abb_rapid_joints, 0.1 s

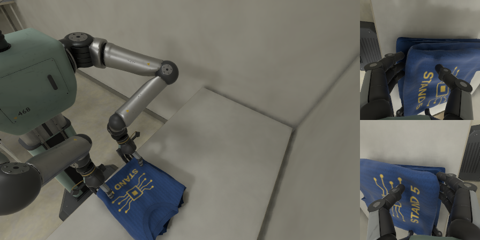R joints 91 -3 -131 121 -64 -34 32, 356 -33 93, 32 -1 -95, -95 -1 -32, 67, tips 0 -43 145, 23 42 146, 0 42 146, -23 40 147. L joints 84 31 -127 132 -64 -49 6, 358 161 95, 33 1 -95, 95 -1 33, 66, tips 0 42 145, 23 -41 147, 0 -41 146, -23 -41 147. Torso joints 836. Base. Camera 763 -137 942, -33 59 -74, 83 55 7
T_ROB_R: MoveAbsJ [91.4,-3.2,-131.0,120.9,-63.7,-34.4,31.7], vmax, fine, tool0;
T_ROB_R: g_MoveTo 66.6;
T_ROB_R: Set_thumb [0.0,-42.6,145.0];
T_ROB_R: Set_index [23.0,42.3,146.2];
T_ROB_R: Set_middle [0.0,41.6,146.2];
T_ROB_R: Set_ring [-23.0,40.4,146.7];
T_ROB_L: MoveAbsJ [83.7,30.7,-127.3,131.5,-64.1,-49.1,6.4], vmax, fine, tool0;
T_ROB_L: g_MoveTo 65.6;
T_ROB_L: Set_thumb [0.0,42.4,144.8];
T_ROB_L: Set_index [23.0,-40.9,146.7];
T_ROB_L: Set_middle [0.0,-40.8,146.3];
T_ROB_L: Set_ring [-23.0,-41.0,146.6];
Set_torso [835.8];
Set_base [0.0,0.0,0.0];

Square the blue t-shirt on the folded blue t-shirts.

T_ROB_R: MoveAbsJ [91.5,-3.5,-130.8,121.5,-64.4,-34.4,32.7], vmax, fine, tool0;
T_ROB_R: g_MoveTo 65.9;
T_ROB_R: Set_thumb [0.0,-42.8,144.3];
T_ROB_R: Set_index [23.0,40.8,146.3];
T_ROB_R: Set_middle [0.0,41.4,146.4];
T_ROB_R: Set_ring [-23.0,40.2,146.8];
T_ROB_L: MoveAbsJ [83.7,30.2,-127.3,132.3,-65.1,-49.3,8.1], vmax, fine, tool0;
T_ROB_L: Set_thumb [0.0,42.3,144.3];
T_ROB_L: Set_index [23.0,-41.2,146.3];
T_ROB_L: Set_middle [0.0,-41.0,146.3];
T_ROB_L: Set_ring [-23.0,-41.2,146.2];
